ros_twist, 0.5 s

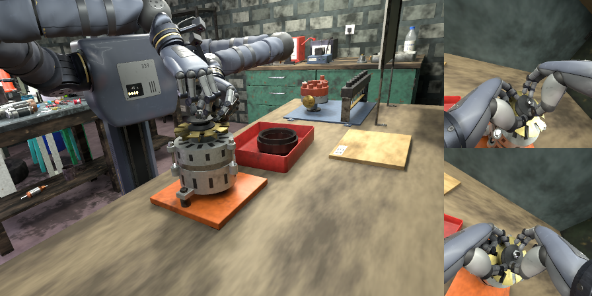R 514 -35 206, 1 0 -100, 100 4 1, 37, tips 14 23 124, 25 79 125, 7 71 125, -10 41 63, -22 40 57. L 508 -15 185, 30 -81 -50, -94 -35 0, 24, tips 15 -20 124, 15 -72 125, 6 -45 63, -10 -43 56, -22 -42 51. Camera 1002 -344 345, -75 55 -37, 62 78 -9

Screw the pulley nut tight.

right_twist: {linear: {x: 0.000, y: -0.001, z: -0.002}, angular: {x: 0.00, y: 0.00, z: 0.00}}
right_gripper: {position: 0.032}
right_thumb: {thumb_x: 0.000, thumb_y: 0.000, thumb_z: 0.000}
right_index: {index_x: -0.001, index_y: -0.007, index_z: 0.000}
right_middle: {middle_x: 0.000, middle_y: 0.000, middle_z: 0.000}
right_ring: {ring_x: 0.000, ring_y: -0.001, ring_z: 0.005}
right_little: {little_x: 0.001, little_y: -0.003, little_z: 0.004}
left_twist: {linear: {x: 0.000, y: 0.000, z: 0.000}, angular: {x: 0.00, y: 0.00, z: 0.00}}
left_gripper: {position: 0.009}
left_thumb: {thumb_x: -0.003, thumb_y: 0.021, thumb_z: 0.006}
left_index: {index_x: -0.005, index_y: -0.023, index_z: 0.009}
left_middle: {middle_x: 0.000, middle_y: 0.000, middle_z: 0.000}
left_ring: {ring_x: 0.000, ring_y: 0.000, ring_z: 0.000}
left_little: {little_x: 0.000, little_y: 0.000, little_z: 0.000}
